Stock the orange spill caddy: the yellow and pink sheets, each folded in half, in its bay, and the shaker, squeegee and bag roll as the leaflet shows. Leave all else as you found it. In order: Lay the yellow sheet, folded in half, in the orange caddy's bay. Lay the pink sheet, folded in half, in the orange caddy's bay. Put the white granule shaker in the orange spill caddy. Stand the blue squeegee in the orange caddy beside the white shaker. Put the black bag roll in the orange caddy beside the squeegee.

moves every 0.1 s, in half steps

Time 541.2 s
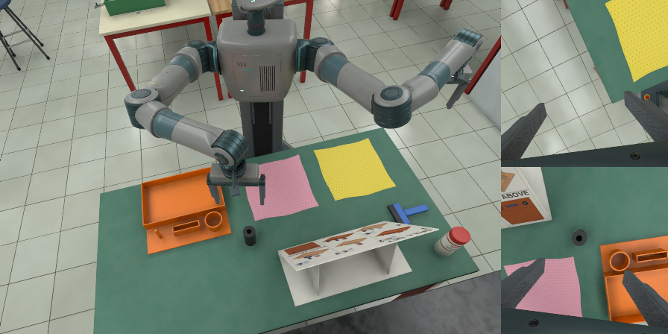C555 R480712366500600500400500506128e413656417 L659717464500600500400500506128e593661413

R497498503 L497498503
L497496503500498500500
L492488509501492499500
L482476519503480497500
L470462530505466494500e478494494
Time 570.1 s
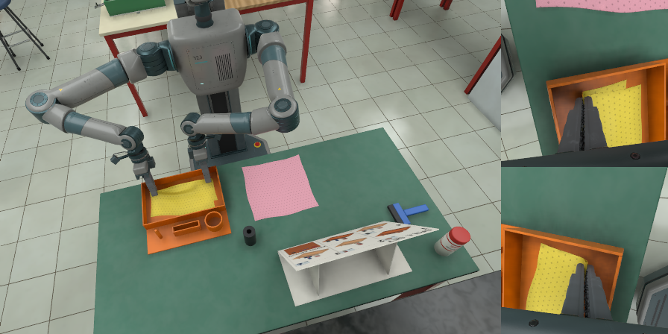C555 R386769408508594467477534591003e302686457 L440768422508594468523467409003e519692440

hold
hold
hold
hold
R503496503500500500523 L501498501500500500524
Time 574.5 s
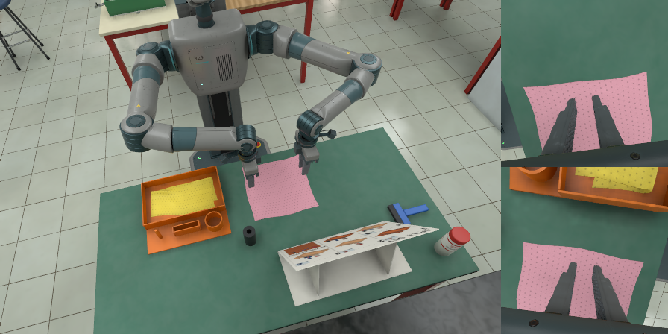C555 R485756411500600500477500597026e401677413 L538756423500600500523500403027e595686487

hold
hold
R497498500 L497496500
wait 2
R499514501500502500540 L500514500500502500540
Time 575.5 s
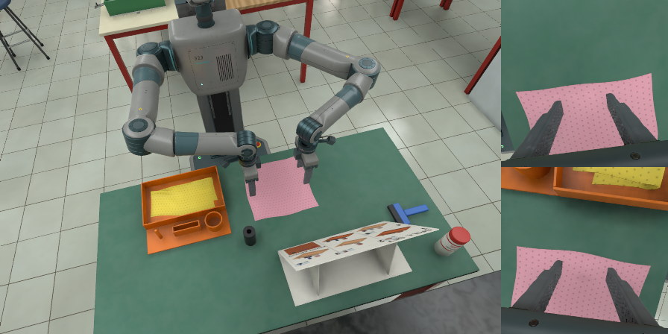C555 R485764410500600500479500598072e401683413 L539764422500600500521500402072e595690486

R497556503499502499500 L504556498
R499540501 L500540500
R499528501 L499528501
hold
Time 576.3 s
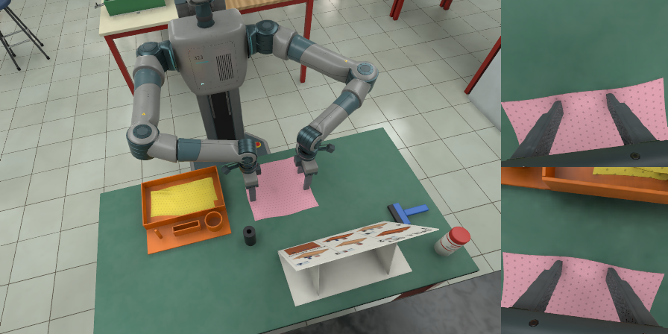C555 R485773410500600500480500598072e401688413 L539773422500600500520500402072e594695486

hold
R497506500500500500495 L499504501500500500495
L499504501
R499506501500500500495 L497504503500500500495
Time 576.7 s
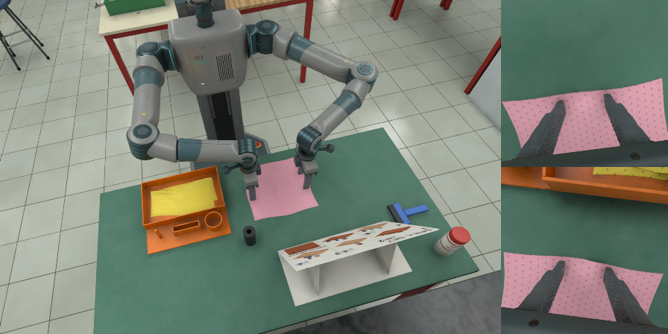C555 R485773410500600500480500598064e402688413 L539773421500600500520500402064e594695486

hold
R497506503500500500495 L499504501500500500495
hold
R497506503500500500495 L499504501500500500495
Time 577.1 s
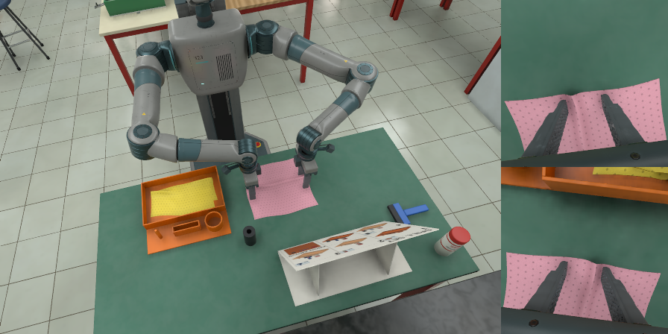C555 R485773410500600500480500598056e402688413 L539773422500600500520500402055e594695486

hold
R497506500500500500495 L499504501500500500495
hold
R497506500500500500495 L499504501500500500495
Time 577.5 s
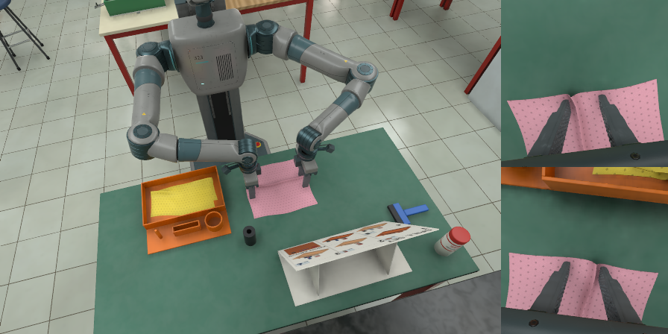C555 R485773410500600500480500598047e402688413 L539773422500600500520500402047e594695486

hold
R497506503500500500495 L499504501500500500495
hold
R497506503500500500495 L499504501500500500495
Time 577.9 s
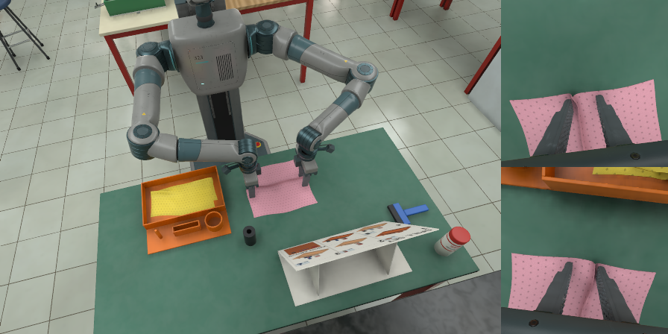C555 R485773410500600500480500598039e402688413 L539773422500600500520500402038e594695486

hold
R497506500500500500495 L499504501500500500495
hold
R497506500500500500495 L499504501500500500495
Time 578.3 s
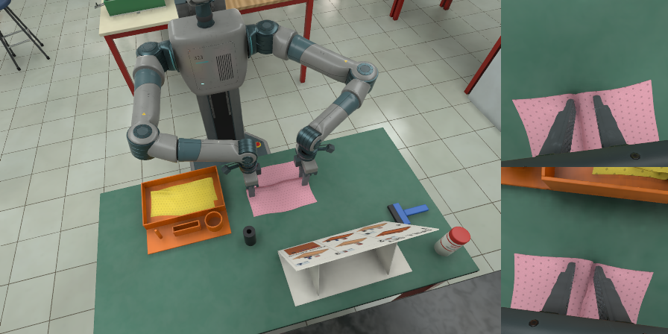C555 R485773410500600500480500598031e402688413 L539773422500600500520500402030e594695486

hold
R497506500500500500495 L499504501500500500495
hold
R496506502500500500495 L499504501500500500495
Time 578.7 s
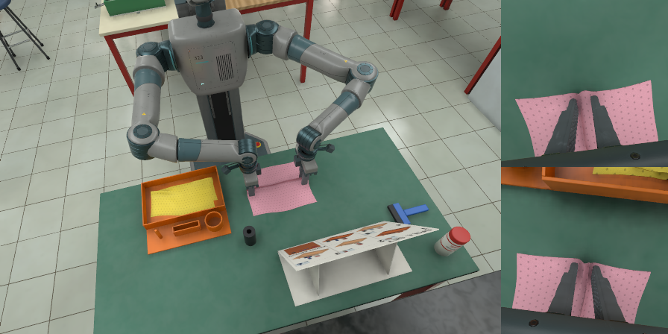C555 R485773410500600500480500598023e402688413 L539773422500600500520500402022e594695486

hold
R497506503500500500495 L500504500500500500495
hold
R497506500500500500496 L500504500500500500496
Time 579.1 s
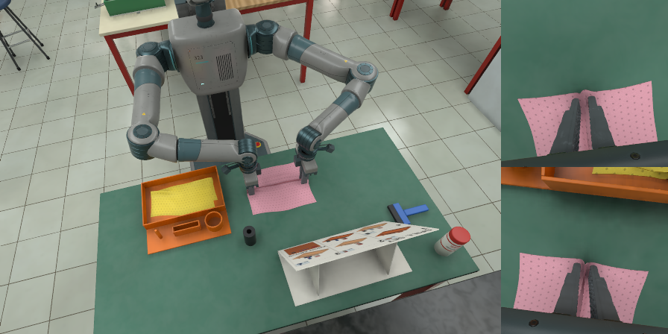C555 R485773410500600500480500598014e402688413 L539773422500600500520500402014e594695486

hold
R497506500500500500497 L500504500500500500497
hold
R496506502500500500497 L499504501500500500497
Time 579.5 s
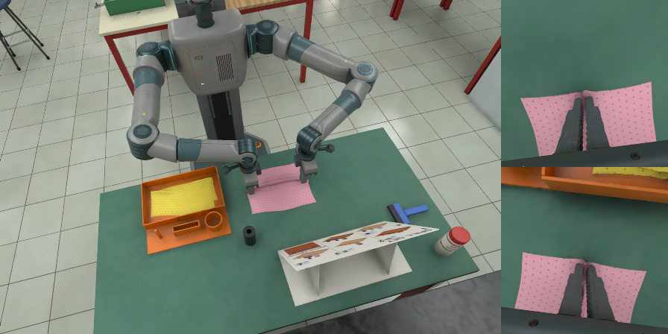C555 R485773410500600500480500598007e402688413 L539773422500600500520500402006e594695486

hold
hold
hold
hold
L500504503500500500505
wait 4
R496484502500500500490 L499482501501500499490
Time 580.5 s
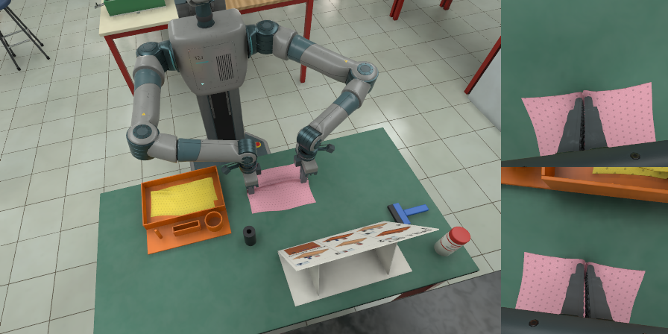C555 R485773410500600500480500598004e401688413 L539773422500600500520500402003e594695486

R496460502 L499458501
R496426502 L500426500e501462499
R496404502e497462500 L499402501e501448499
R497392503e497434503 L497392503
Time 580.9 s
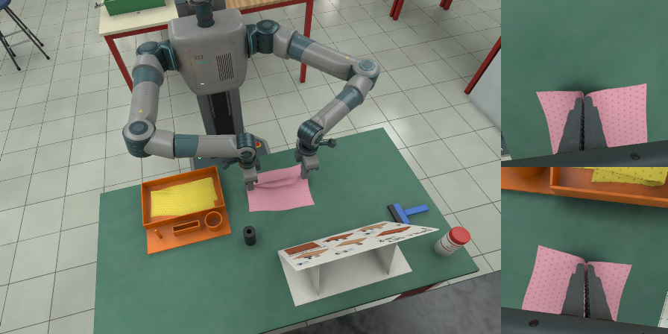C555 R485763410501600500480500598003e400682413 L540763421500600500520500402003e595689486

R493394502e496434504 L493392502e497448492
R479394497 L480394498
R461396492 L461398492
R434414486 L434414486
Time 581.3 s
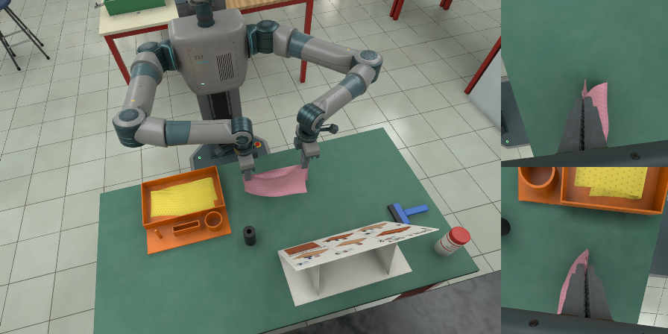C555 R483746410501600500480500598003e397670413 L538746421500600500520500402003e593680484

R411434479501498501500 L411434479
R394460474 L393458475500498500500
R384476470 L383474472500498500500
R378486470 L378484473e419482423
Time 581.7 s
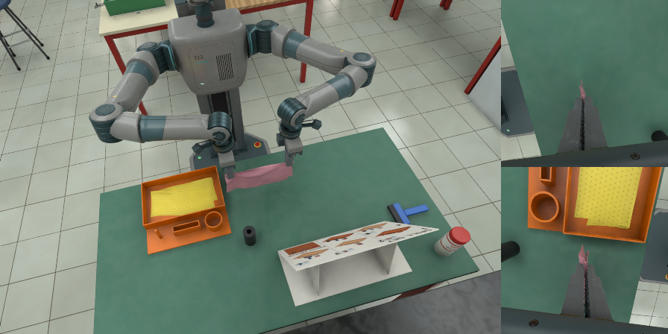C555 R468736406501600500479500598003e380666414 L522735417500600500521500402003e583675472

R378488470499498501500 L378488473
R378486470 L378488473
R378486470e398500526 L378488473499498501500
R378488470e399500530 L378488473
